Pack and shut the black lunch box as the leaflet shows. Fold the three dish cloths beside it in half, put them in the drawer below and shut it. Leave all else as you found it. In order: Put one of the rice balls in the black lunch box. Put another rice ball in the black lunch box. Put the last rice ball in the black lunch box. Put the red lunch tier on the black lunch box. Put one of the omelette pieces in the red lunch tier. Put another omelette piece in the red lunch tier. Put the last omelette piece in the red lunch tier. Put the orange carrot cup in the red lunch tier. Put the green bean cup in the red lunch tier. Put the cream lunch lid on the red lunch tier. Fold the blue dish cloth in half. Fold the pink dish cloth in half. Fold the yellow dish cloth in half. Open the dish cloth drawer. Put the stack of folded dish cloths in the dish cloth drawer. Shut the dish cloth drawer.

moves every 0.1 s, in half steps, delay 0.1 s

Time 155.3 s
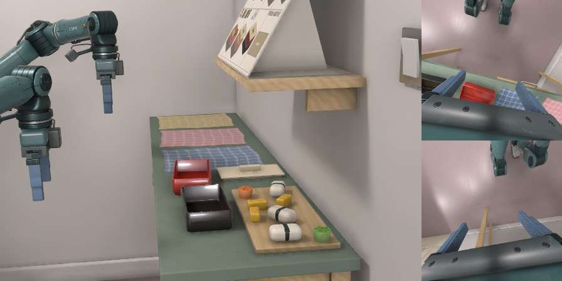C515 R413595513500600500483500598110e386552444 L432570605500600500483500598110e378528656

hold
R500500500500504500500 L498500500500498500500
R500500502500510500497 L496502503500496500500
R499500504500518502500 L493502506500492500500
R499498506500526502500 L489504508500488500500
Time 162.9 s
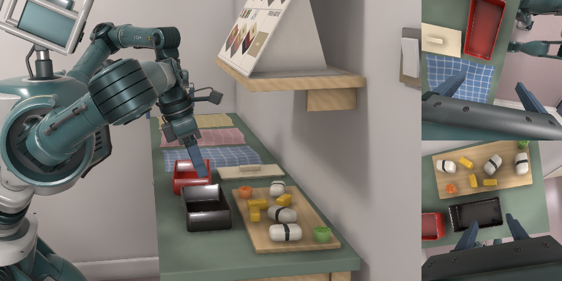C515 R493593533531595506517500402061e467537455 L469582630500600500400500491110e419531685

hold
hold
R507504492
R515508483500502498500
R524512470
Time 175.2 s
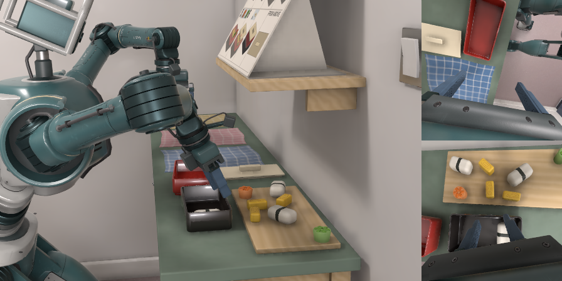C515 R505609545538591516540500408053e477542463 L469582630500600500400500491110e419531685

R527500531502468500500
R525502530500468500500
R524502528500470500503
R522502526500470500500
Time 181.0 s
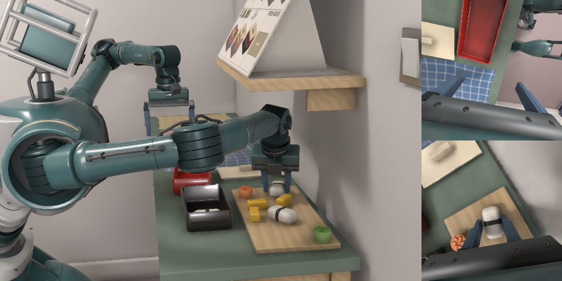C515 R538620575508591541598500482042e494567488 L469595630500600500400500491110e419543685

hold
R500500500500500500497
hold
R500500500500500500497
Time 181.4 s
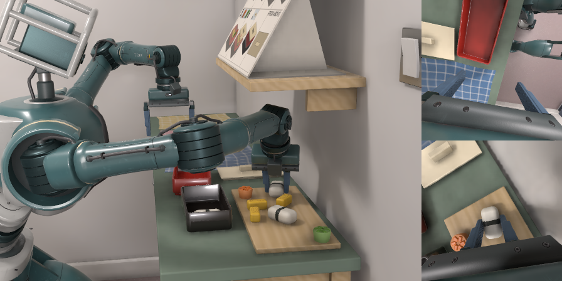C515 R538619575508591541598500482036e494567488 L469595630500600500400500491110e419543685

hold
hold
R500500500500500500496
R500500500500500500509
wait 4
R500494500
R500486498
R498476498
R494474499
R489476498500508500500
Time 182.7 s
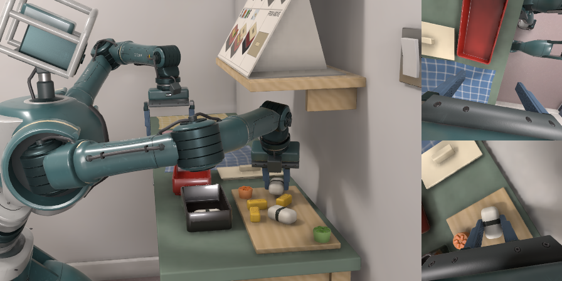C515 R538617575508591541598500482036e493566488 L469595630500600500400500491110e419543685

R487478497500518500500
R480480494500526500500e486470482
R472482494500528500500e484466481
R468486492500530500500
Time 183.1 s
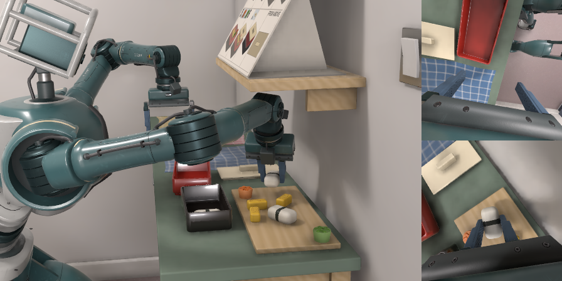C515 R535612574513591540596500471036e492562486 L469595630500600500400500491110e419543685

R468490492500532502500
R467494490500532502500
R467492490500530500500
R467492488500530500500
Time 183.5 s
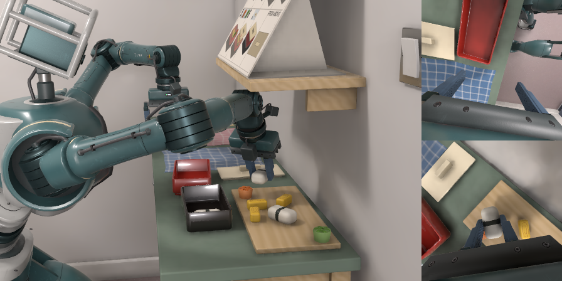C515 R528610572521591537587500450036e488556482 L469595630500600500400500491110e419543685

R467494488500532500500
R465496487500532500500
R462496485500532500500
R462496485500532500500
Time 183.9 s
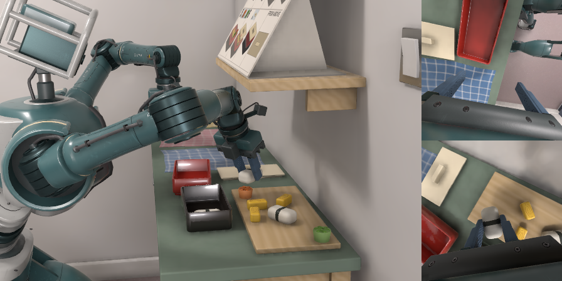C515 R521609569529590531573500432036e485550480 L469595630500600500400500491110e419543685

R462498485498532502500e486470503
R460500486498532502500e487470507
R458500486500532500500e487472507
R456500487500530500500
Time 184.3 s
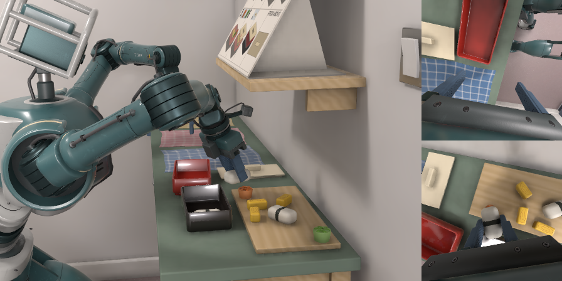C515 R513608566535591523555500416036e482545480 L469595630500600500400500491110e419543685

R454500487500530500500
R452500487500532500500
R452500485500532500500
R452500487500528502500
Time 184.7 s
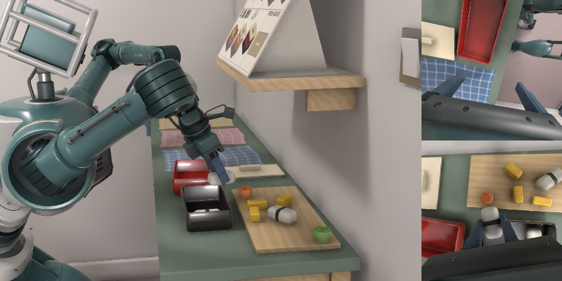C515 R503608563540590515534500406036e480539482 L469595630500600500400500491110e419543685

R457500489500524502500
R465500491500520500500
R474500493500514500500
R487500497498508500500e494488509
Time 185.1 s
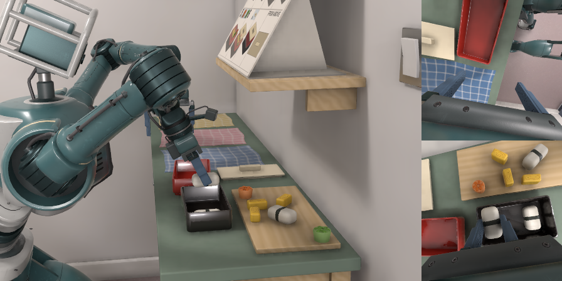C515 R494608561542591507517500401036e478535485 L469595630500600500400500491110e419543685

Re495492505
hold
R500500500
hold
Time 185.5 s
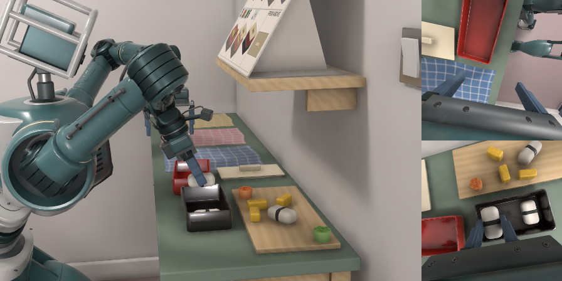C515 R493608560542591505513499401036e477534486 L469595630500600500400500491110e419543685

R500504500
R500510500
R500516500
R500520500
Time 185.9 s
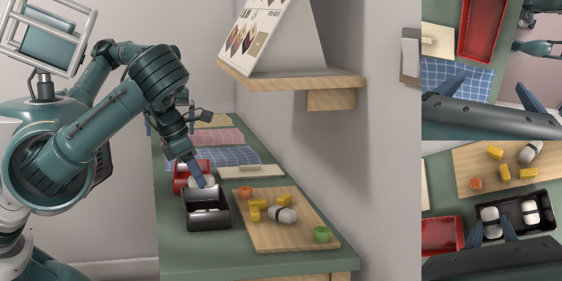C515 R493610560542591505513499401036e478534487 L469595630500600500400500491110e419543685

R500522500
R500524502
R500526502
R500526500
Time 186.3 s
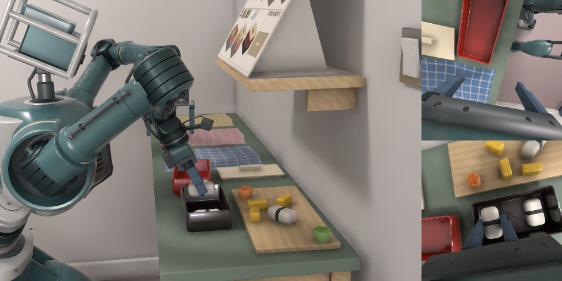C515 R493615560542591505513499401036e479536488 L469595630500600500400500491110e419543685

R500524500502500500500
R500522500
R502516500
R500510500
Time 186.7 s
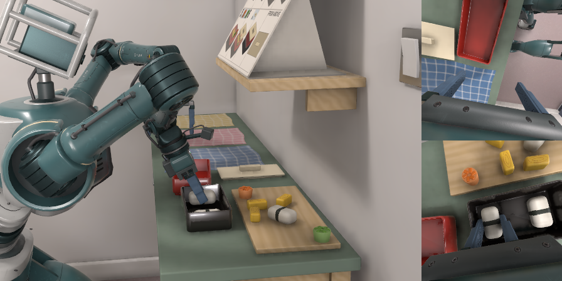C515 R493620560542591506513500401036e482538489 L469595630500600500400500491110e419543685

R500506500
hold
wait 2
R500498500500500500510
R500500500500500500506
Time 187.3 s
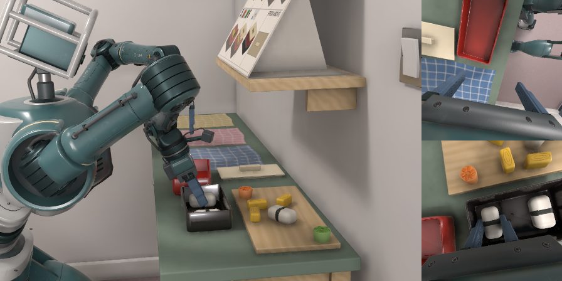C515 R493621560542591506513500401036e482539490 L469595630500600500400500491110e419543685

R500500498
hold
hold
hold
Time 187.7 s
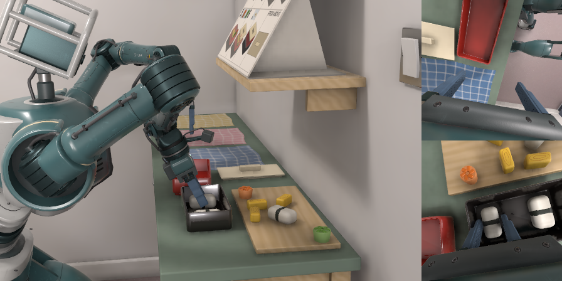C515 R493621560542591506513500401042e482539490 L469595630500600500400500491110e419543685

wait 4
R500492500
R500482500e489486498
R500474500
R500468500
R500468500
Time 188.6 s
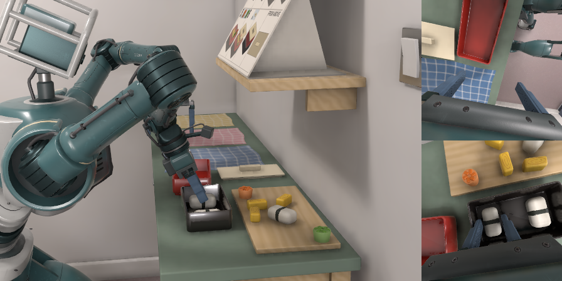C515 R493617560542591506513500401042e480537489 L469595630500600500400500491110e419543685

R504470497500502500504
R518476488500512500500
R534482475500520500507
R548490464498526500500
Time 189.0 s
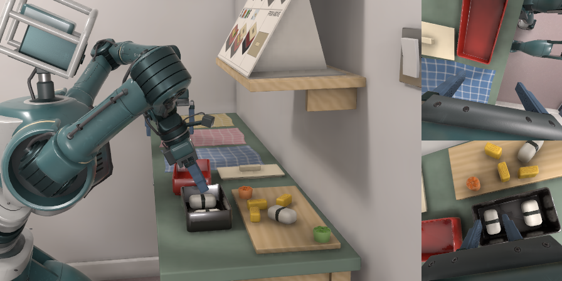C515 R494611559542591504510500400046e478535486 L469595630500600500400500491110e419543685

R557494458500530500500
R555496460500530500500
R550498463500530500503
R544502466500532500500e500500500
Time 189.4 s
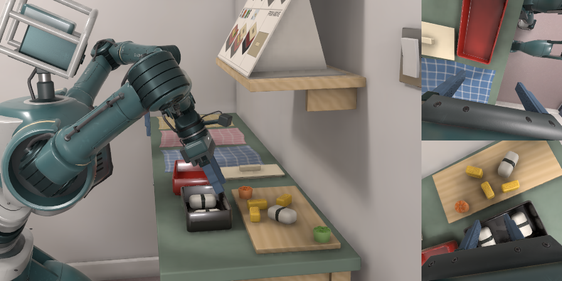C515 R505610551542591496489500401050e478537482 L469595630500600500400500491110e419543685

R543502469500532500500
R541502469500532500500
R539504470500530500500
R533504473498528500500
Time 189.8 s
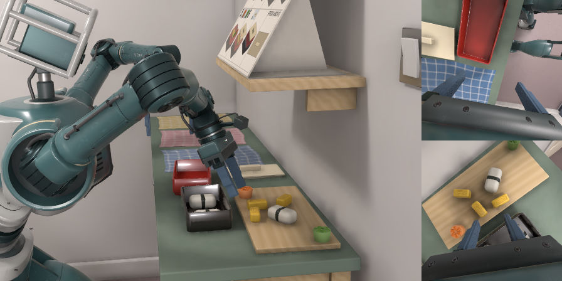C515 R514610544540591486466500406053e478538481 L469595630500600500400500491110e419543685

R528502480500526498503
R521504485500520498500
R516504489500514500500
R507502494500508500500
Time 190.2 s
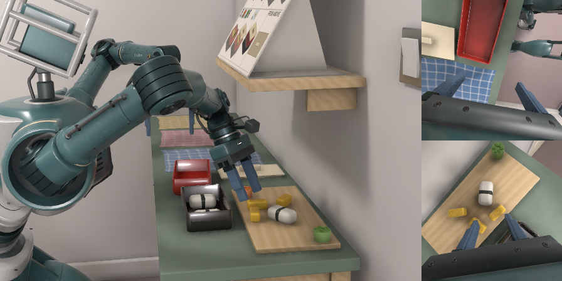C515 R521611539537591479449500414056e479539482 L469595630500600500400500491110e419543685

hold
hold
hold
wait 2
R513500495500504500500
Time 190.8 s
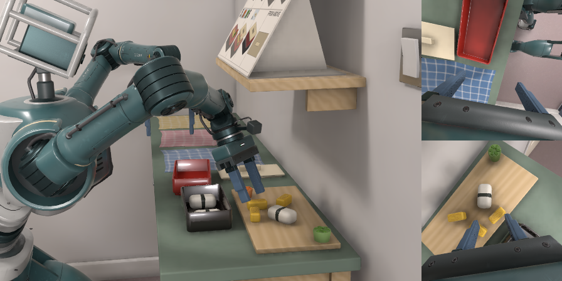C515 R522611539536591477446500416056e480539482 L469595630500600500400500491110e419543685

R526500488500508500500
R539502484500514502500
R547504480500518500500
R547506480498522500500
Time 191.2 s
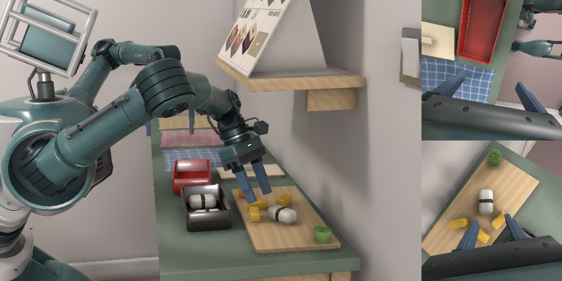C515 R526611537534591476442500419056e481540483 L469595630500600500400500491110e419543685

R541510481498524500500
R532512485500518500500
R520514486500512500497
R512516489500508500496
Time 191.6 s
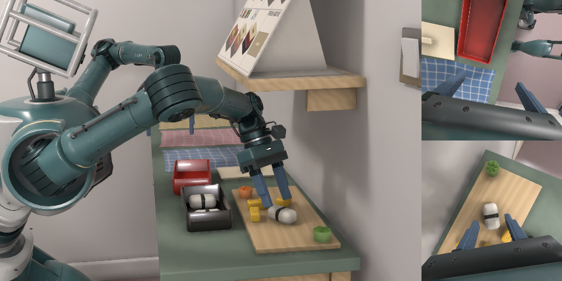C515 R535613533530591470430499429056e484543486 L469595630500600500400500491110e419543685

R507520494
R504522499
R500520500e501502506
R500516502
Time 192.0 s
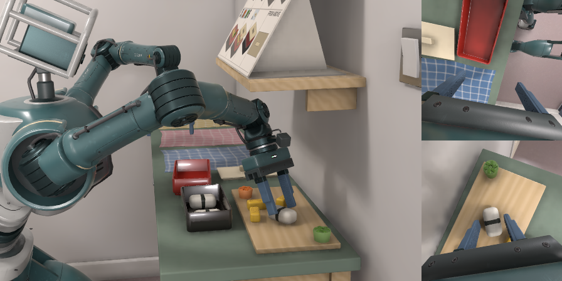C515 R537617531528591469427499431052e485545486 L469595630500600500400500491110e419543685

R500510500
R500506500
hold
hold
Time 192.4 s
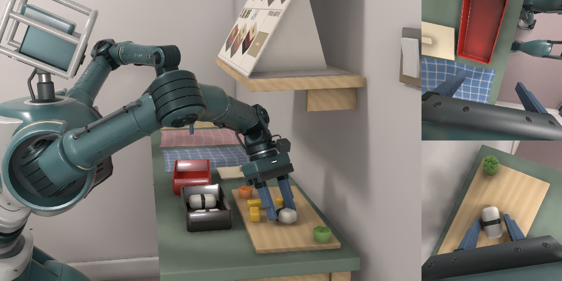C515 R537619531528591469427499431052e485545487 L469595630500600500400500491110e419543685

hold
R500500500500500500497
R500500500500500500496
hold
R500500500500500500497
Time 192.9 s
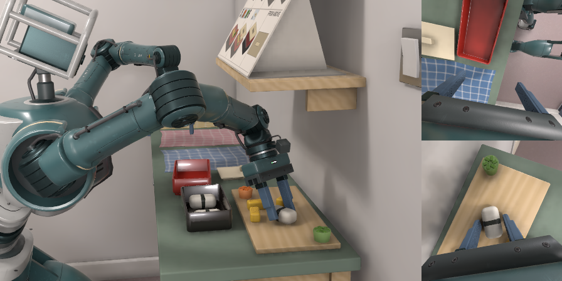C515 R537620531528591469427499431048e485545487 L469595630500600500400500491110e419543685

hold
R500500500500500500497
hold
R500500500500500500497
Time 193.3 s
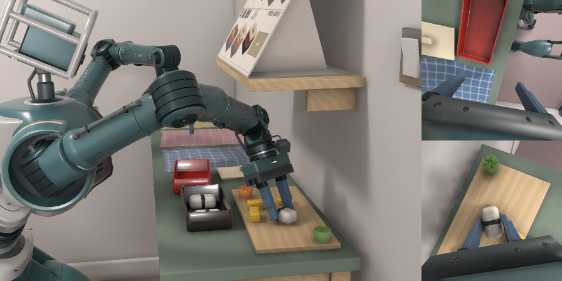C515 R537620531528591469427499431042e485545487 L469595630500600500400500491110e419543685

hold
R500500500500500500497
hold
R500500500500500500497
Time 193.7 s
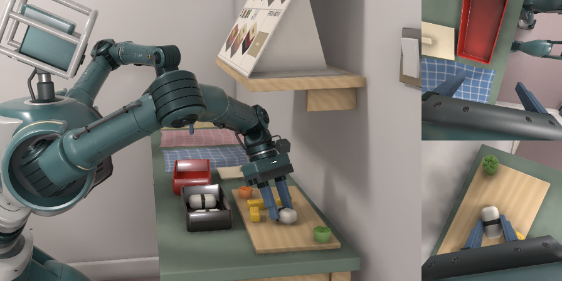C515 R537620531528591469427499431036e485545487 L469595630500600500400500491110e419543685

hold
hold
R500500500500500500496
R500500500500500500509
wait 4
R500494500
R500486500
R498478500
R494474501
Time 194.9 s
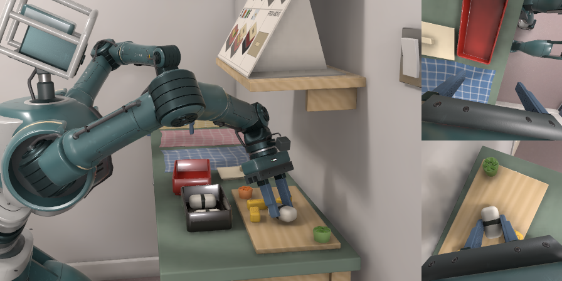C515 R537618531528591469428499431036e485545487 L469595630500600500400500491110e419543685

R480472504500490500500
R467472509500478500500
R458474515500472500500
R455482522500470500500
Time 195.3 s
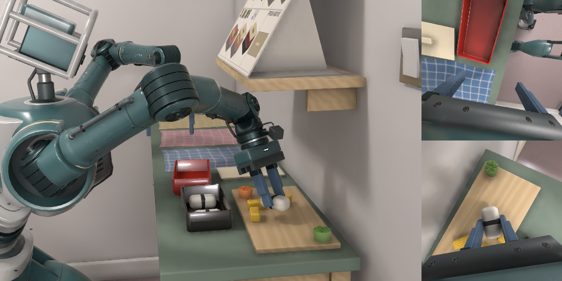C515 R532612533532591472435500424036e482542484 L469595630500600500400500491110e419543685

R456488523500468500500
R458488523500468500500
R458490523500468500500
R456494525500468500500
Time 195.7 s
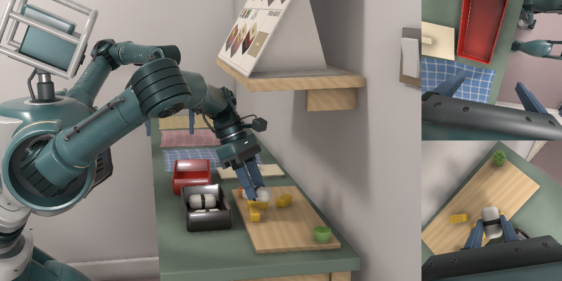C515 R523609538538591480454499411036e479539480 L469595630500600500400500491110e419543685

R456496523500468500500
R455498522500470502500e487490488
R453498520500468502500
R449498519500468500500
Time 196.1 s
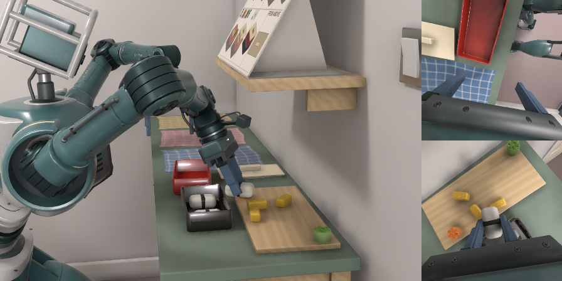C515 R513608542541591490476500403036e476538477 L469595630500600500400500491110e419543685

R446500517500468500500
R446500517500470500500
R450500514500472500500
R456500513500474500500
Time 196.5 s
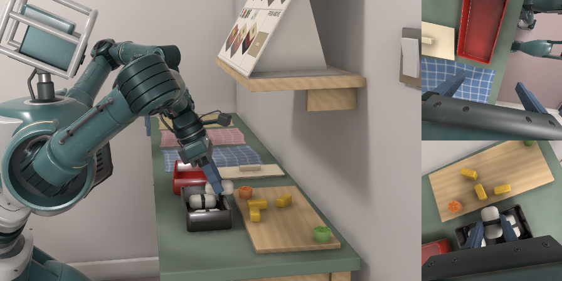C515 R502608546542591499499499400036e474537475 L469595630500600500400500491110e419543685

R463500510500480502500
R473500508500486502500
R486500503500492500500
hold
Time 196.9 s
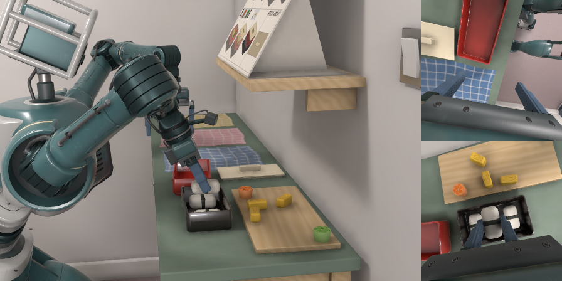C515 R495608548542591505513499401036e473537473 L469595630500600500400500491110e419543685

hold
hold
R500504500
R500510500
R500516500
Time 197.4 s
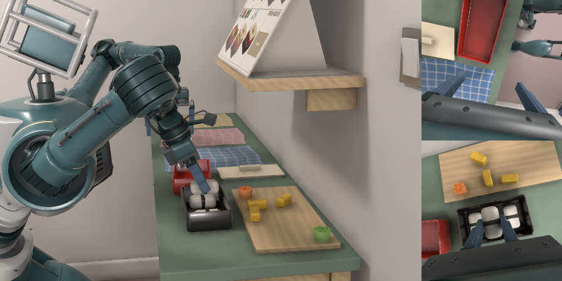C515 R494609548542591505513499401036e473537473 L469595630500600500400500491110e419543685

R500520500e505500505
R500524500
R500524500
R500526500
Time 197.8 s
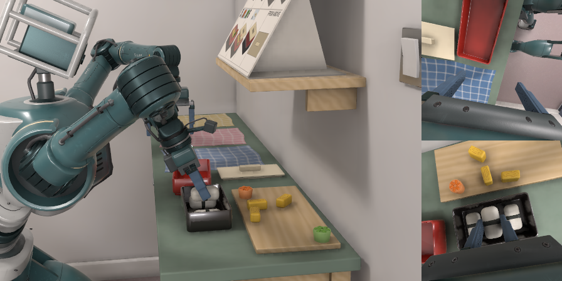C515 R494613548542591505513500401036e475538474 L469595630500600500400500491110e419543685

R500526498
R500524498
R500522500
R500516500
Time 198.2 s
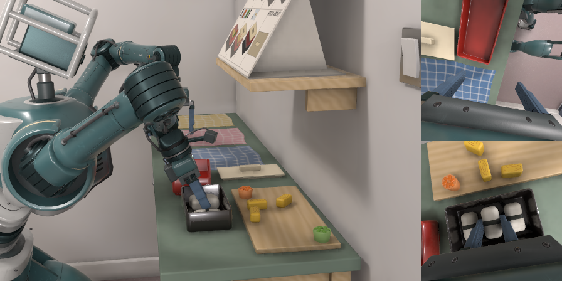C515 R494619548542591505513500401036e477540475 L469595630500600500400500491110e419543685

R500512500
hold
hold
hold
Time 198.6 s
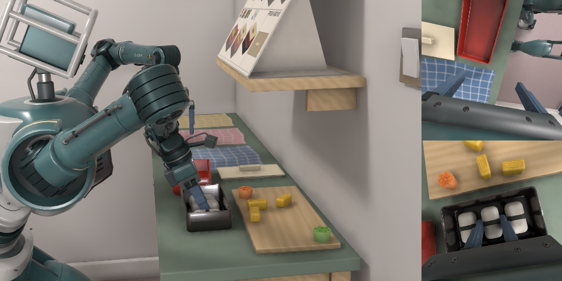C515 R494621548542591505513500401036e478541476 L469595630500600500400500491110e419543685

R500500500500500500510
R500500500500500500505
hold
hold
hold
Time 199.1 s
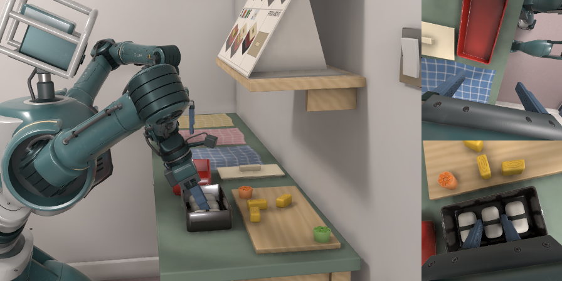C515 R494621548542591505513500401041e478541476 L469595630500600500400500491110e419543685

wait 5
R500494500
R500486500
R500476500
R500470500e484484493
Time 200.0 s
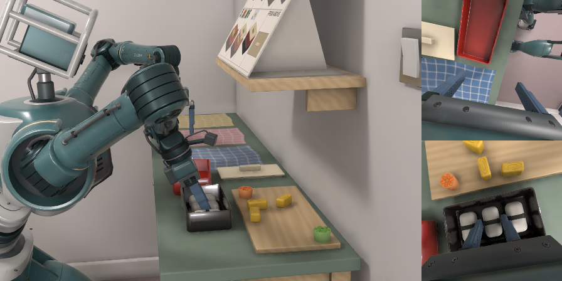C515 R494619548542591505513500401041e478541475 L469595630500600500400500491110e419543685

R500466500e482482493
R502466498500500500504
R507466484500502502500
R515470466500504502507
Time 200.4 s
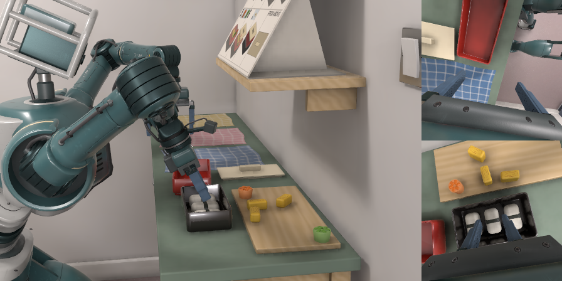C515 R495612547542591505513500401045e474538474 L469595630500600500400500491110e419543685

R529476445500504502500
R538484429499506504500
R539492424499506504500e466534434
R536498429498506502505e468532443
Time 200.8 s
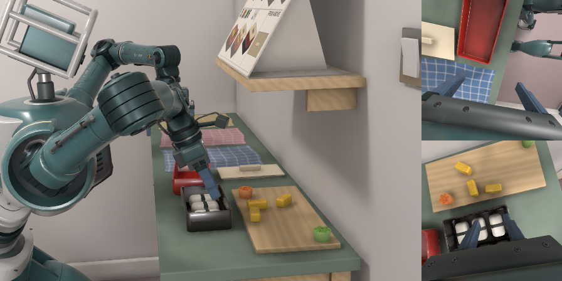C515 R501607535539592504509500400051e469542462 L469595630500600500400500491110e419543685

R537500431498506502500e469534451
R539502431499506504500e472538453
R539502431e471536459
R537504431498504502505
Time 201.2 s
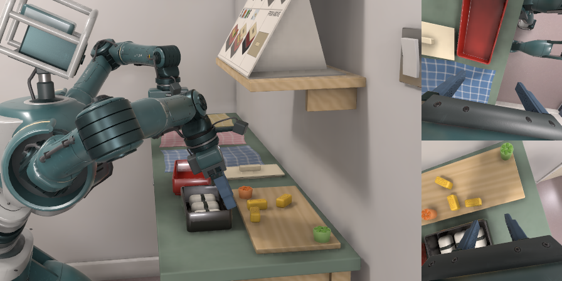C515 R509607521537593502506500400056e462550450 L469595630500600500400500491110e419543685

R539504433498506502500
R539504433501506504500
R538506435501506504500
R533506442498504502503e490532484
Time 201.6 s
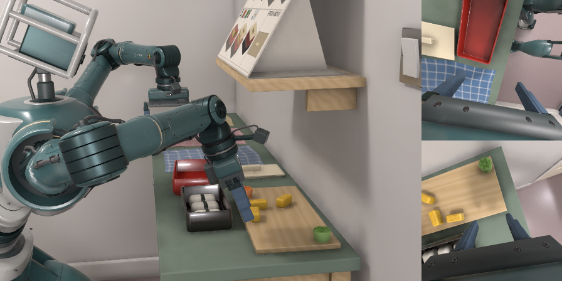C515 R517608506535594501502500400061e457557444 L469595630500600500400500491110e419543685

R528504455498504500500
R520504469
R511502485500502500500
R503500495
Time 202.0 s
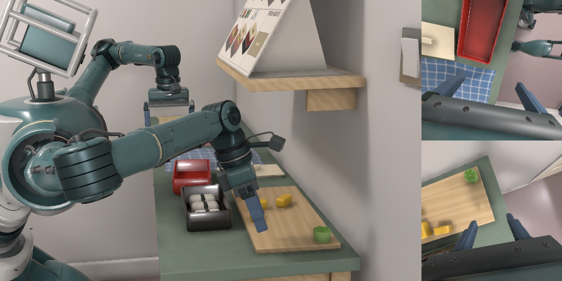C515 R523609498534594500500500400064e455563441 L469595630500600500400500491110e419543685

hold
hold
hold
L506500491
L514502479500502500500
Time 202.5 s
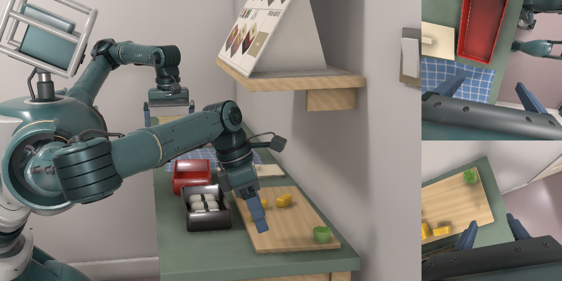C515 R523609497534594500500500400064e455563441 L470595630500600500400500491110e419543685

L522506467
L526510458500502500500
L529514455500502500500
L531520453500504500500
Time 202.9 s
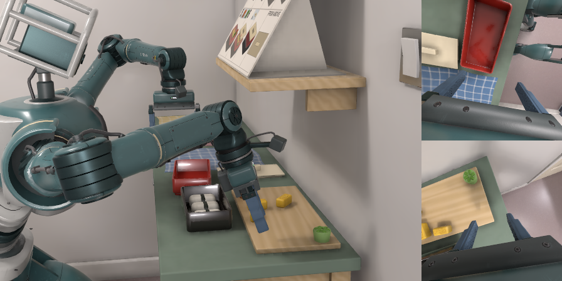C515 R523609497534594500500500400064e455563441 L474596622500600500400500493110e425540681

L529524455e544486464
L526526458500504500500e540488467
L525528462e539496471
L524532466498502498500e536500474
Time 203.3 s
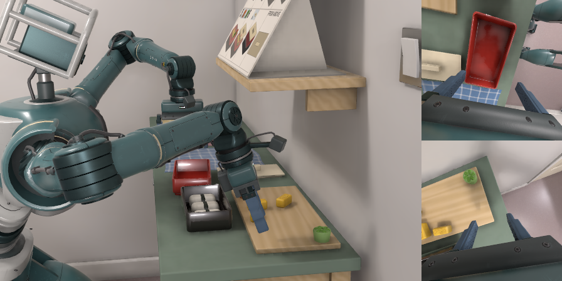C515 R523609497534594500500500400064e455563441 L480601613499600501400499495110e435537673

L521536471498502498500
L516536478
L511530483500502500500
L508524488
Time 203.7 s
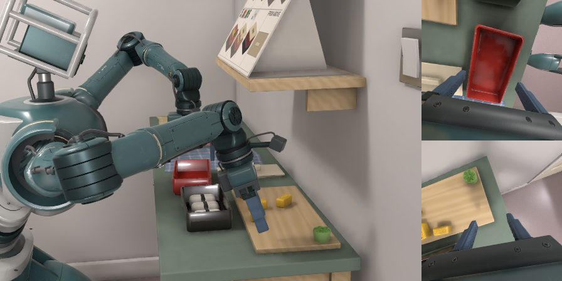C515 R523609497534594500500500400064e455563441 L484609608500600500400500496110e442537668

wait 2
L500500500
hold
L500502500
L500504500
